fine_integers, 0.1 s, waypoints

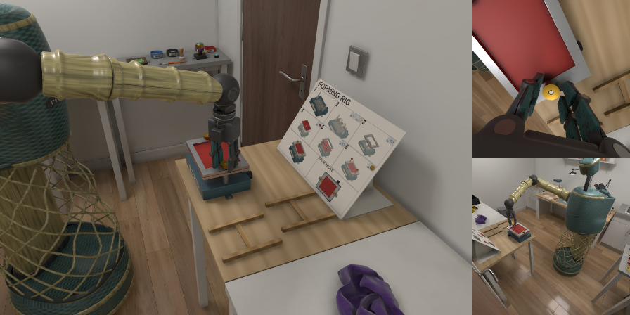R 825 -82 118, 0 -1 -100, 97 -24 0, 39. Base. Camera 1048 -918 706, -18 81 -55, 98 22 0
82461,-8242,11848,24675,19296,-90,3872,0,0,0

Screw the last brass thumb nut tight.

82423,-8257,11843,21979,22344,-116,3793,1,0,0
